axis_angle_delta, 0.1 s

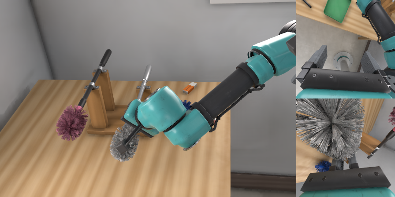R 893 -1 928, 50 -52 -69, 77 -9 63, 16. L 513 192 1144, 44 -5 -90, 1 -100 6, 94. Camera 730 769 1575, 12 -80 -59, -99 -7 -10

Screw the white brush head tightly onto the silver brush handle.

right position: 0.0 0.0 0.0; rotation: -0.17 -0.93 -0.32 1.6; gripper: 0.0
left position: 0.0 0.0 0.0
